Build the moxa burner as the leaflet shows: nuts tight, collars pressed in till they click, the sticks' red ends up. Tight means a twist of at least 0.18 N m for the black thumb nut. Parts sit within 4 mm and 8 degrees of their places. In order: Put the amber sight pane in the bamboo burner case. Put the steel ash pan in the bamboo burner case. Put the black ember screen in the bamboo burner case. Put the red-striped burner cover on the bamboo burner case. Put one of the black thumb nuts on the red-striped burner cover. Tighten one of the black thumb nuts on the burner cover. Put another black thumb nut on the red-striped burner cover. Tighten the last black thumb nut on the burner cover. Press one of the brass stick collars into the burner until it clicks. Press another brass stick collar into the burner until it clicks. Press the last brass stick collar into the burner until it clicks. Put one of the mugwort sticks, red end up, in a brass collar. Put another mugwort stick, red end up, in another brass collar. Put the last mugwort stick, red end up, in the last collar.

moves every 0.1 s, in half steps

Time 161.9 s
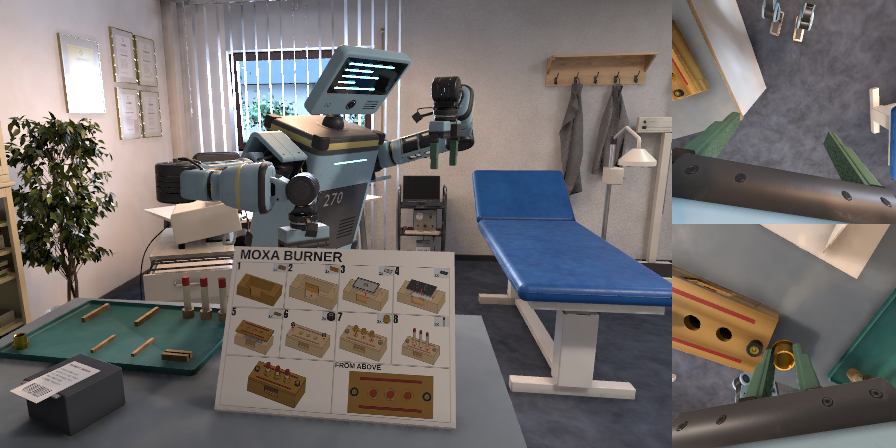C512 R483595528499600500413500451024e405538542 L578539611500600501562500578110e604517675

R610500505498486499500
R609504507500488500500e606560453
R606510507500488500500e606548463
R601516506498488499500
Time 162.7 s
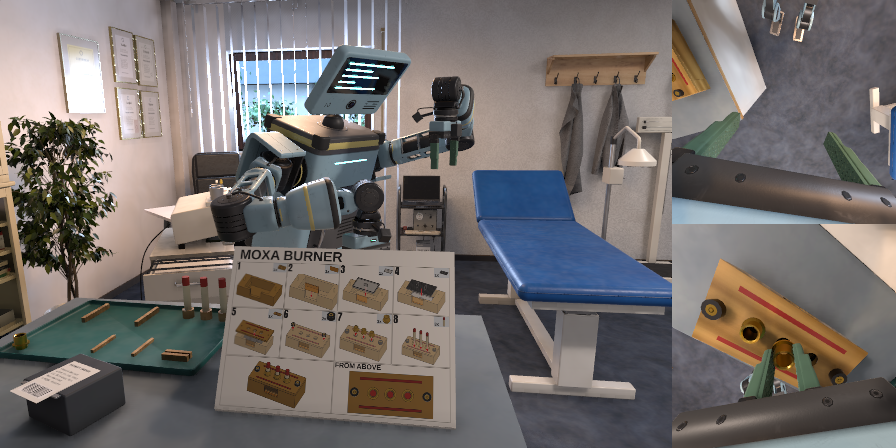C512 R517600530500600499420499440024e440557530 L578539611500600500562500578110e604517675

R500500500
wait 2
R500502503
R499506504501500498500
R499510504
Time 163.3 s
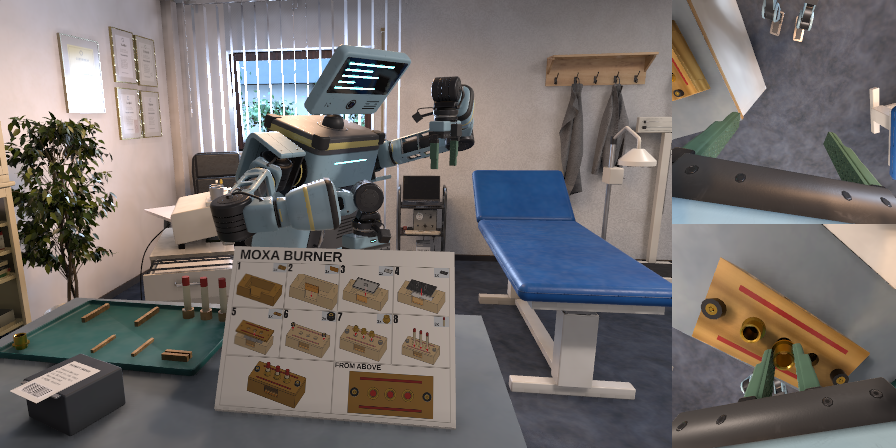C512 R517600531500600500420500440024e440557530 L578539611500600500562500578110e604517675

R499510502
R500510500
R500510500
R499510502
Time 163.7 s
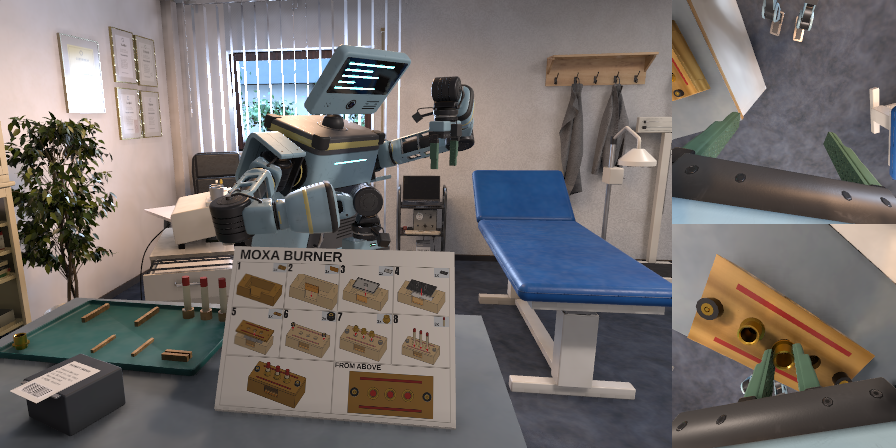C512 R517603531500600500420500440024e440558530 L578539611500600500562500578110e604517675

R499510502
R500508500
R500508500
R500508500
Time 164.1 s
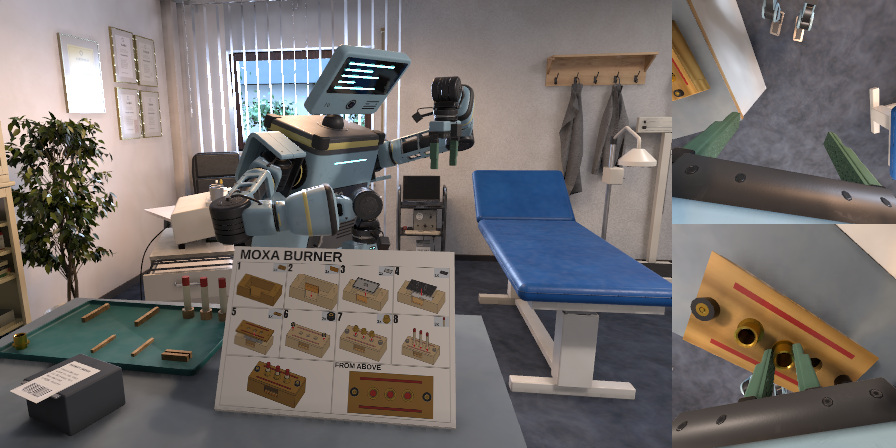C512 R516605531500600500420500440024e439558530 L578539611500600500562500578110e604517675

R500506500
R500504500
R500504500
hold
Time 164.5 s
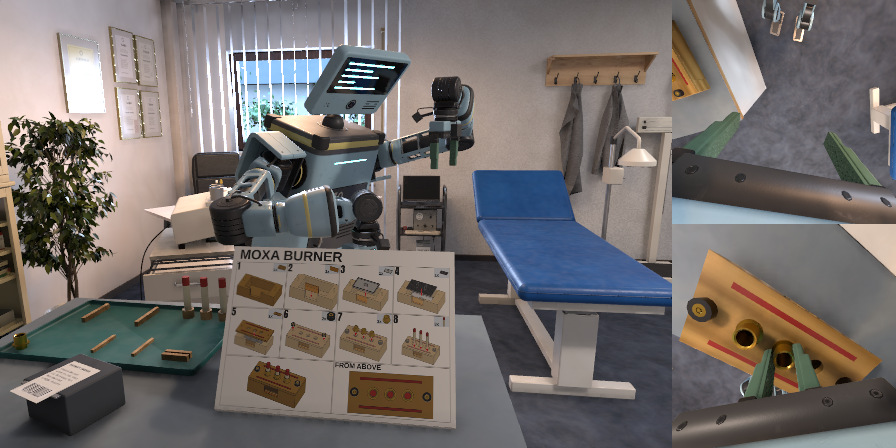C512 R516606531500600500420500440024e439559530 L578539611500600500562500578110e604517675

hold
R500508500
R500512500
R500518500
R500522500
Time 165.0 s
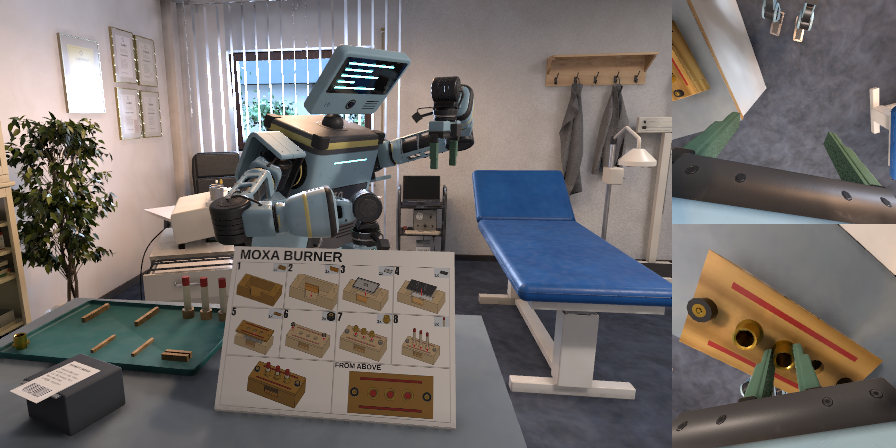C512 R517606531501600499420500440024e439559530 L578539611500600500562500578110e604517675

R500524500
R500526500
hold
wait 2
R500518500
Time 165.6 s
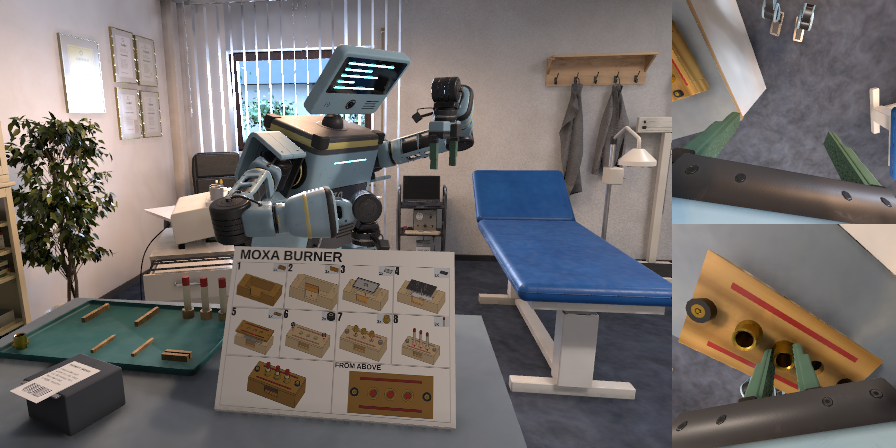C512 R516606531501600499420500440024e439559530 L578539611500600500562500578110e604517675

R500510500
R500502500
R500496500
R502494501
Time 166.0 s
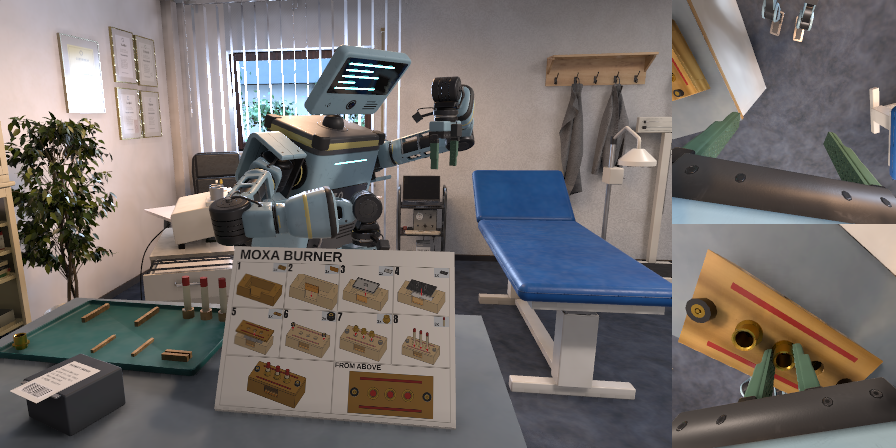C512 R516606531501600499420500440024e439559530 L578539611500600501562500578110e604517675

hold
hold
R500494500
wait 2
R500500500500500500500
hold
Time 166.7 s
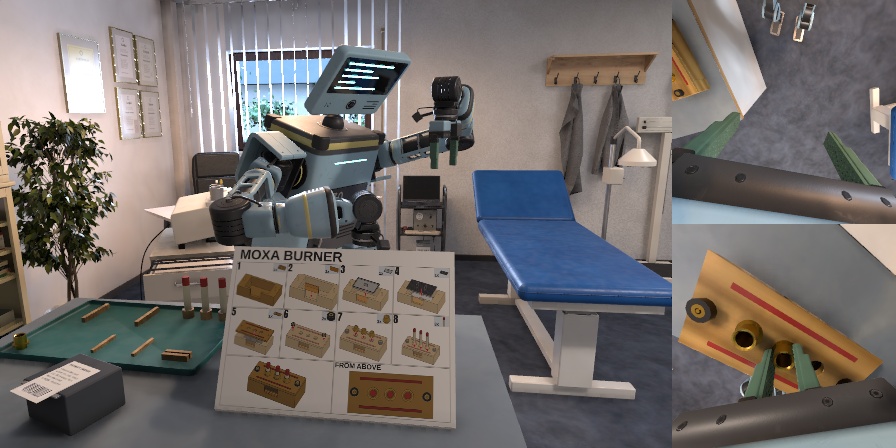C512 R517606531501600499420500440024e439559530 L578539611500600500562500578110e604517675

hold
hold
hold
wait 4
R500500500500500500514
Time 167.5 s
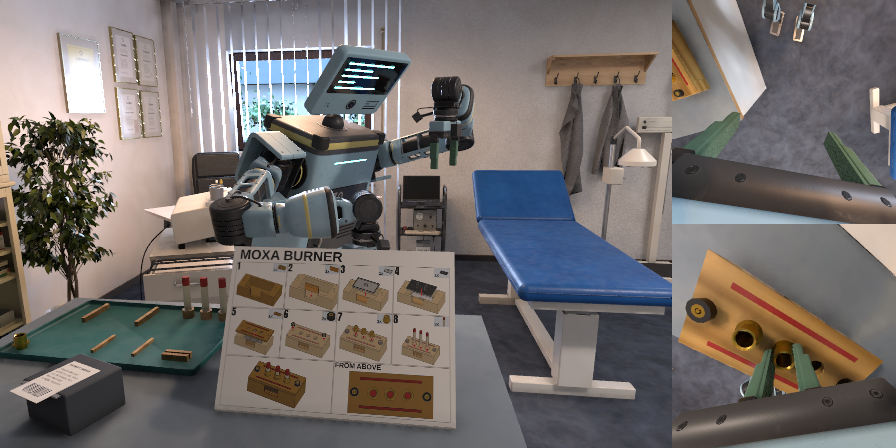C512 R517606531501600499420500440025e439559530 L578539611500600500562500578110e604517675

hold
hold
hold
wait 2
R500478500502500501500
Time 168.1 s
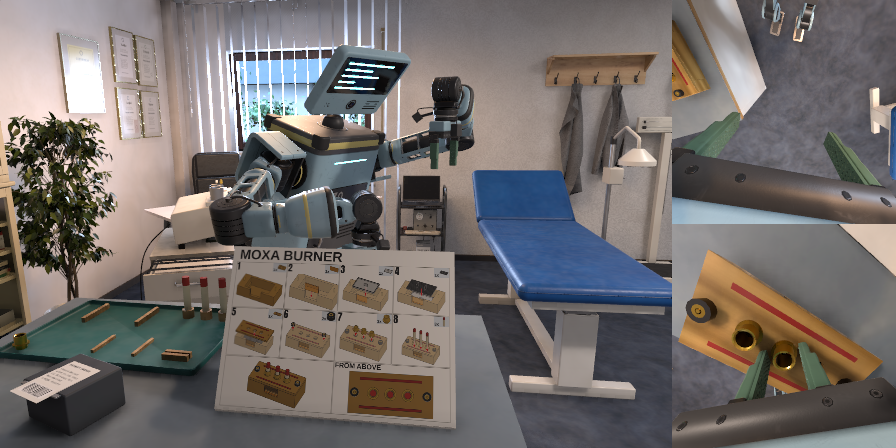C512 R516606531500600500420500440038e439559530 L578539611500600500562500578110e604517675

R494456501
R470456498
R439468496
R415478495
